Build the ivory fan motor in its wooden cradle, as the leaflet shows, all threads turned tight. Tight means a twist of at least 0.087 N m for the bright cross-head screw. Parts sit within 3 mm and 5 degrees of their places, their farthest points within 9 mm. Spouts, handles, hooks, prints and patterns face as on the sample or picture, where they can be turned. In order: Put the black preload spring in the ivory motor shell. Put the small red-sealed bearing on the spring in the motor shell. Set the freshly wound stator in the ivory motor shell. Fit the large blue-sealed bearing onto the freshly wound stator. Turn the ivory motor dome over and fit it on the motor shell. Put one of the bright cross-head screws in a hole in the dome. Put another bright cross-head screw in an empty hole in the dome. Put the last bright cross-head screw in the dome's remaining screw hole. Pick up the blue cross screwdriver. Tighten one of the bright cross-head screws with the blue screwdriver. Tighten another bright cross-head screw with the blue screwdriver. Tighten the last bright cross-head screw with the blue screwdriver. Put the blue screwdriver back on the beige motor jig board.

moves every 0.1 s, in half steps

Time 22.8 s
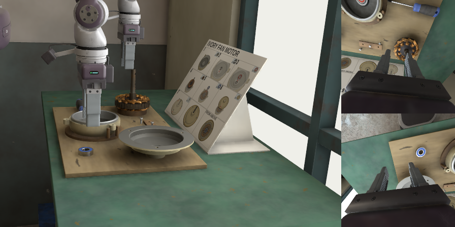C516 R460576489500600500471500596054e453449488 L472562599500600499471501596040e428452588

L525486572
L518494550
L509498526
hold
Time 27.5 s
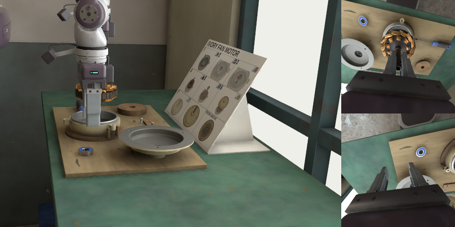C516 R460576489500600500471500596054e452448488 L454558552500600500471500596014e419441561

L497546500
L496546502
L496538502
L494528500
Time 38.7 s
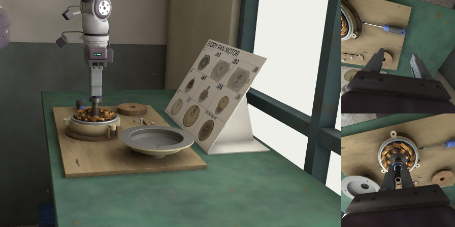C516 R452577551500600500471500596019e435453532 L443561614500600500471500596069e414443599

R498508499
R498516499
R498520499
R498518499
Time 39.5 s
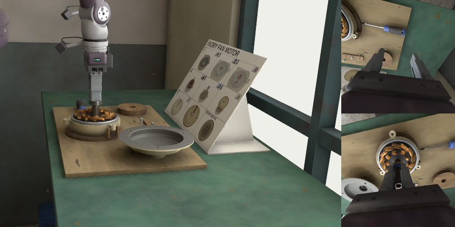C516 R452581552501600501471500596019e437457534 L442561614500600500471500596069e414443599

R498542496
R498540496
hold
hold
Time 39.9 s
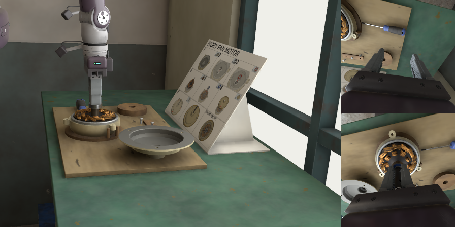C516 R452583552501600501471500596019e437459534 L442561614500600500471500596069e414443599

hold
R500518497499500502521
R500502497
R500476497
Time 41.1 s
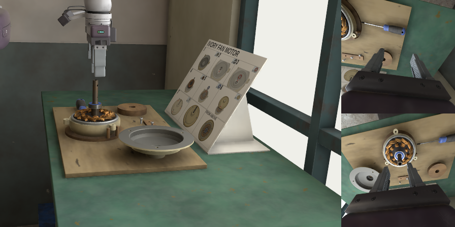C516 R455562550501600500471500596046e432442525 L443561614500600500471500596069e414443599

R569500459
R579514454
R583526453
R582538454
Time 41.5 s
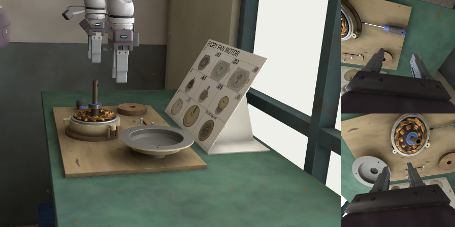C516 R472564541500600500471500596046e442447519 L443561614500600500471500596069e414443599

R576546457
R569552462
R560554467
R543548474
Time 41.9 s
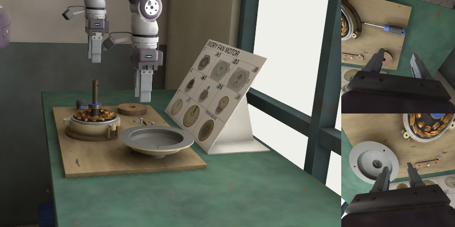C516 R487575533499600500471500596046e453458516 L443561614500600500471500596069e414443599

R526534482
R512518492
R503504497
hold
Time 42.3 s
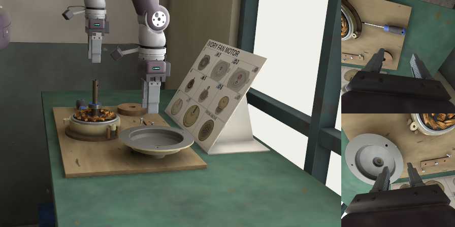C516 R490580531500600500471500596046e457463515 L443561614500600500471500596069e414443599

R498498499500500500500
hold
hold
R497516500
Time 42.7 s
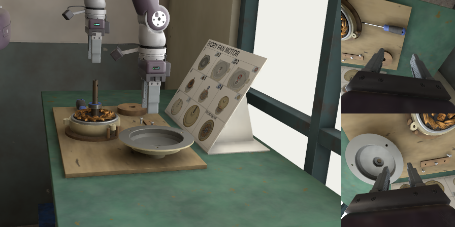C516 R490580531500600500471500596046e457463515 L443561614500600500471500596069e414443599

R496534502
R496548502
R497552500
R498542499
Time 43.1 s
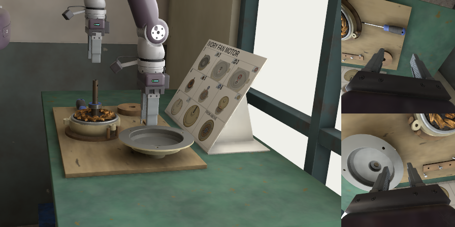C516 R490590532500600500471500596046e459470516 L443561614500600500471500596069e414443599

R498528499
R497514497
hold
hold
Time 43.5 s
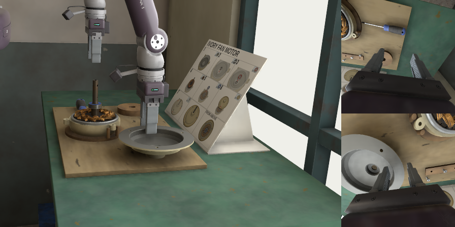C516 R490594531500600500471500596046e460474517 L443561614500600500471500596069e414443599

hold
R500498500500500500460
R498498499500500500460
R498498499500500500466
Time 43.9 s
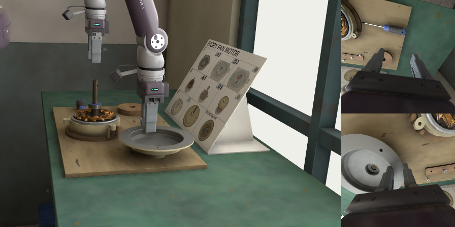C516 R490594532500600500471500596027e460474517 L443561614500600500471500596069e414443599

hold
R498496499 L500496497500500497500
R498478499e498500499 L507492495505500488500e498488496
R498458499500500497500 L512490492511502478500
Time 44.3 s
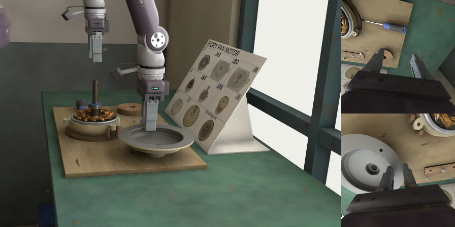C516 R490591532500600501471499596027e459473516 L444560614506600503471499596069e413442599

R498446499503500490500 L515486489512502471500
R494444500505498485500e483446496 L516484487513502469500
R496442502506498484500e483442496 L516482490513502469500e451506465
R500446503506500484500 L516484490512502471500
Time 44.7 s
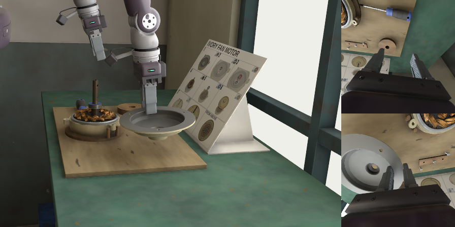C516 R490580532510599506470498595027e455461515 L448558612527595512472496596069e408439594

R496458502506500484500 L512488489509502474500
R500464503507500482500 L508488497508500481500
R499472502507500482500 L508492499507500482500
R500472503507498482500 L512492489503502481500
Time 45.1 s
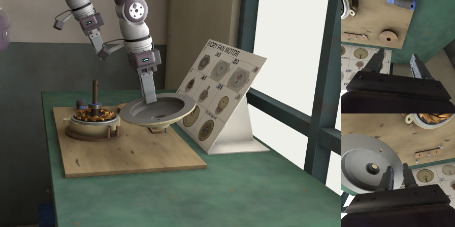C516 R490573533523597512469496595027e451454513 L450556611541589518471494596069e400441589

R499470502507498482500e491486498 L513488482503504479500e481508489
R498468499507500482500 L509488484503502479500e485506490
R498464496508500481500 L510486488504502477500e500502497
R499444502517498465500 L521480479497502463500e512506508
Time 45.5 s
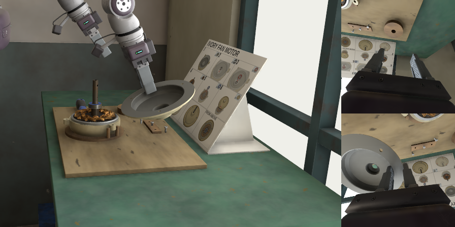C516 R489566535537591520467493594027e447449512 L454553608557580519472497596069e398442588

R497422510529498451500 L531472466487504447500e511518515
R494412516540498453500 L532468456471506441500
R487412521551496462500 L528468453459508446500
R488418524559492477500 L525470453447512457500
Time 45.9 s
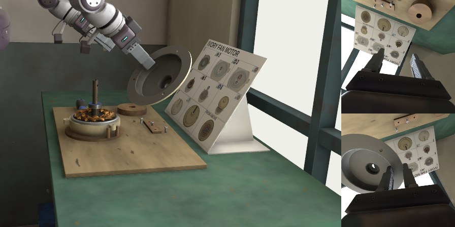C516 R487548539561564547460473588027e441443507 L460547599584555500481528594069e400447592

R485426524563488491500 L523474454440518469500
R483434523563484507500 L521476454436522479500
R480438523559480517500 L518478455437526488500
R479444521553476524500 L514478456440532496500
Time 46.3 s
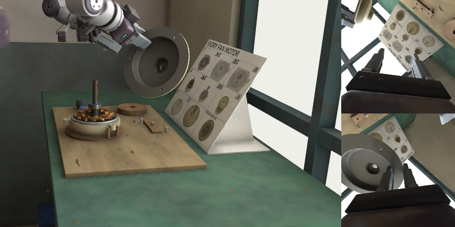C516 R483534545548539579456433560027e444443497 L465542589586536465501569573069e405453602

R477450520546470532500 L508480460442536503500
R477454517540466537500 L505482460444540510500
R477458515534462540500 L505482460447544515500
R477462515529460540500 L504482461452546519500
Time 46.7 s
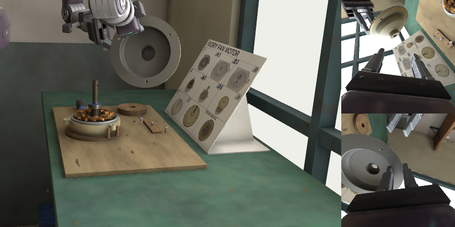C516 R478525549515523596470408526027e449445490 L467538580568521429510592538069e411460610

R478464513526458541500 L504484464455546519500
R477464512524456539500 L503482463459548520500
R477466512520456535500 L502482464462546520500
R481472510515466529500 L501486472471536515500
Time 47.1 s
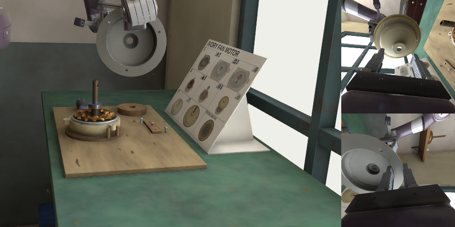C516 R473518551478506597494400505027e456450490 L468535573537505407503600506069e421469612

R488480505511478518500 L500490482481524510500
R492488501506488508500 L498492490490512505500
L497496497496504502500
hold
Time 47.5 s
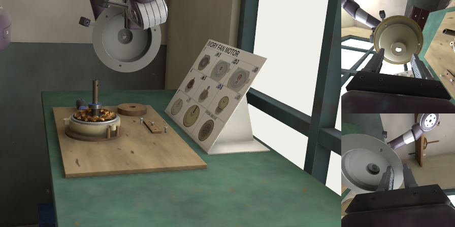C516 R472516552471501596500400501027e458453492 L468534571529500404499600500069e425473611

R498498499503500500500
R500498500 L498498499
hold
hold
hold
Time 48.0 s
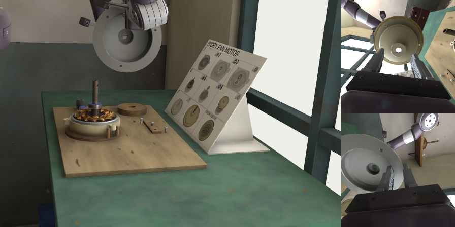C516 R472516552470500596500400500027e458454492 L468534571529500404500600500069e425473611

R496496499
R494496500
hold
hold
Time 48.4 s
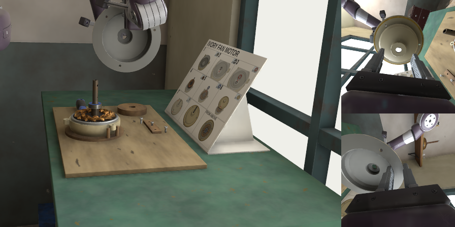C516 R472516552471500596500400500027e458454492 L468534571529500404500600500069e425473611

hold
L502498483
L506498466501498498500
L509500453
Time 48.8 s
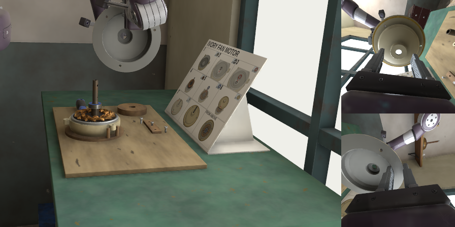C516 R472516552471501596500400500027e458454492 L469534567530500405500600500069e425473609

L512500449500498500500
L511500459
L507498474
R497496500 L500498487
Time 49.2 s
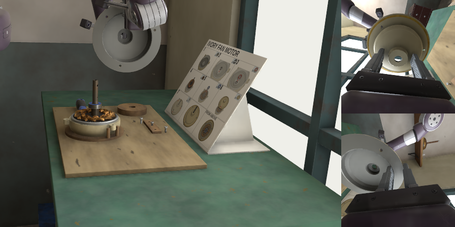C516 R472516552471500596500400500027e458454492 L472534559530500405500600500069e428472603

hold
hold
L497498500500500500460
L498498499500500500460
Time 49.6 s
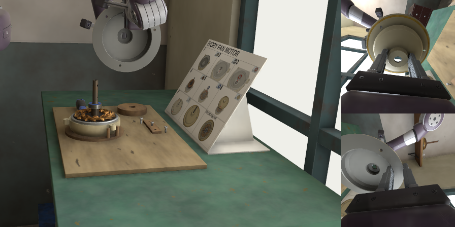C516 R472516552471501596500400501027e458453492 L472534559531500405500600500049e428472603

L498498499500500500460
R497496500503500500500 L498498499500500500490
L497498500500500500490
L497498500500500500490
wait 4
R497498500500500500518
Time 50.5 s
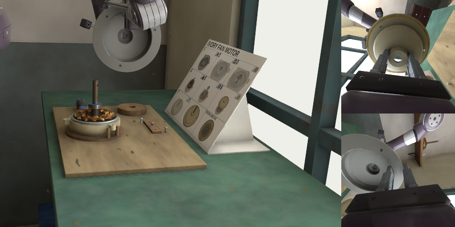C516 R472516552471500596500400500027e458453492 L472534559531500405500600500048e428472603

hold
hold
R497498497
hold
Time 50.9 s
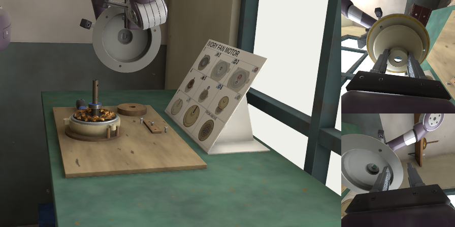C516 R472516552471500596500400500045e458453492 L472534559531501405500600501048e428472603

hold
R501500490
R506500471
R515502449500508494490
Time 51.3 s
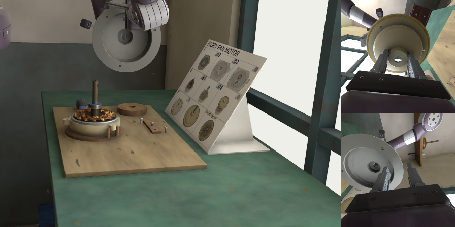C516 R473516548471501596499400500040e459454490 L472534559531501405500600500048e428472603

R522506435495520485500
R522512437488534474500 L500494500503494500500
R522518453483544464500 L505492504509484502500
R519520466480548459500 L508488512517470504500
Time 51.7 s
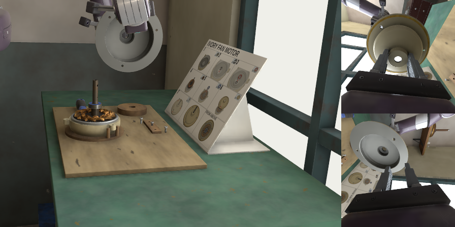C516 R479520536500512599480403512035e454449480 L473534559539506408498600506048e427469603

R517520467476548458500 L511484520525456508500
R517520467473546458500 L515482523528448513500
R519520466470546458500 L513482522525444517500
R518522463466542460500 L509486521523442520500
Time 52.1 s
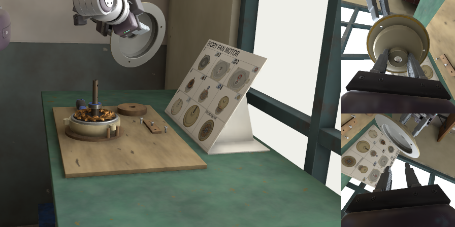C516 R483524530539526589460418541035e446442479 L476531564569528433482596521048e417452596

R517524462460540460500 L504490520520440523500
R515524461453536465500 L500494516519442527500
R514526459447532470500 L494496510518444531500
R512528458443528477500 L485500505517450538500
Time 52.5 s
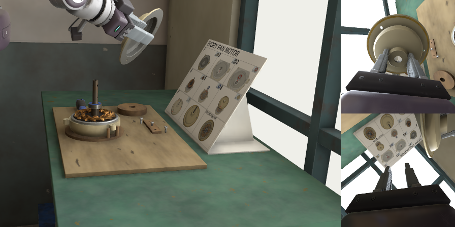C516 R487531521566540563458450576035e440439483 L476531568580553473451585520048e405438582

R511532457438526486500 L477508499516458546500
R509536455435520499500 L469514487515470553500
R507540456434514512500 L461520475513484559500
R504546456441510529500 L455524467513498561500
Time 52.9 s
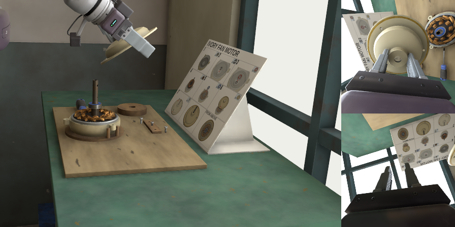C516 R489540511571564530468491594035e434435490 L468535564554584494418554516048e398430572

R501550456448508542500 L451530458513514561500
R497552461460504553500 L450534451512518560500
R495554466473502562500 L443540446509510560500
R493554465481502565500 L451544455505490549500
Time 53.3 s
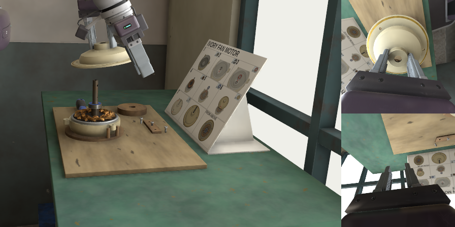C516 R488552502539592508471504596035e437434492 L456544555511599499404511525048e406432566

R489552467485502566500 L468550470502464531500
R487542473490500557500 L482546484501454517500
R489530482493500542500 L491534495500460506500
R489518491493500526500 L497518500500476500500
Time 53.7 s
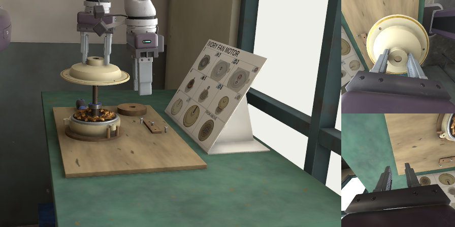C516 R487561497502600501471500596035e448442491 L454553551499600500400499496048e415439562

L497504500500490497500
hold
hold
L499496502
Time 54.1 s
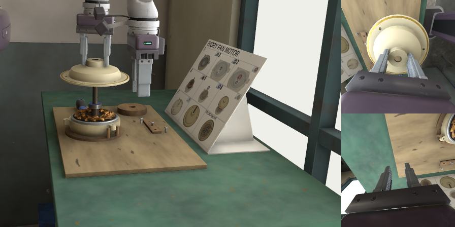C516 R486561497500600500470500596035e450443492 L453554551500600500400500494048e415440561

hold
hold
R500500503 L499498504
hold
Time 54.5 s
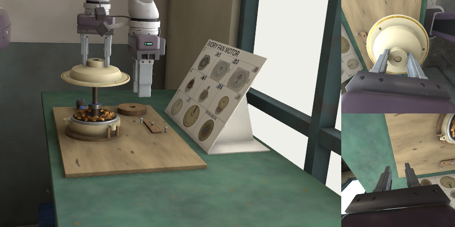C516 R487561497500600500470500596035e450443492 L454554552500600500400500494048e415440562

L499496502
hold
hold
L497510500500504500500
L497526500500506500500
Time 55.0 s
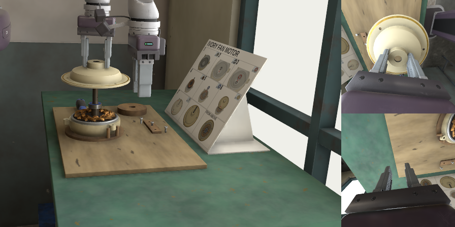C516 R487561497500600500470500596035e450443492 L454556552500600500400500496048e416441561

L497536500500506500500
L497538500500506500500
L496534502
L496528502
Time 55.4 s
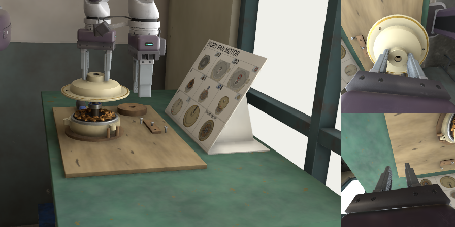C516 R487561497500600500470500596035e450443492 L454564552500600500400500499048e420446560

L497520500
L497514500
hold
hold
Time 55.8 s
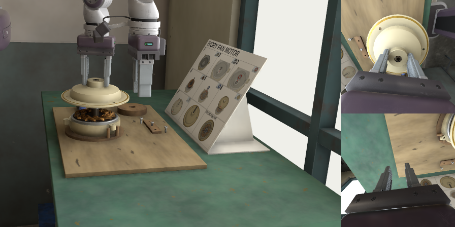C516 R487561497500600500470500596035e450443492 L454567552500600500400500499048e422449560

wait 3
L496496502
hold
hold
L497496500
hold
L497500500
L497516500
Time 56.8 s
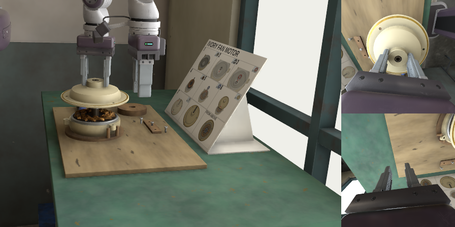C516 R487561497500600500470500596035e450443492 L454568552500600500400500499048e422449560

L496534502
L496544502
L494544500
L494532500
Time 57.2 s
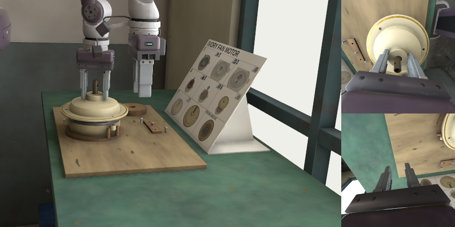C516 R487561497500600500470500596035e450443492 L453578552500600500400500499048e427456558

L496520502
L497514500
L496514502
L496516502
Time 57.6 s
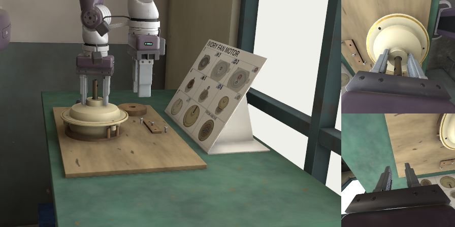C516 R487561497500600500470500596035e450443492 L454581552501600500400501499048e428459558

L496520502
L496522502
L494522500
L494528500
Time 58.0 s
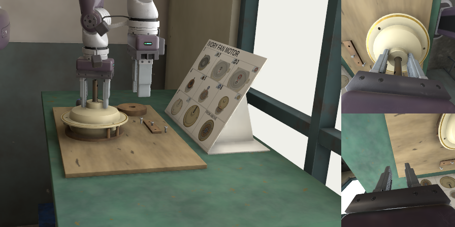C516 R486561497500600500470500596035e450444492 L454583552501600501400501500048e429461558

L493532502
L493532502
hold
hold
hold
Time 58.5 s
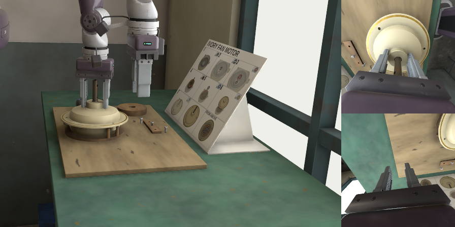C516 R486561497500600500470500596035e451444492 L454583552501600500400501500048e429462558

L493524502
R503500503500500500488 L493514502
R506502518500492500500 L495506503
R507506538500484500500 L496500502500498503516
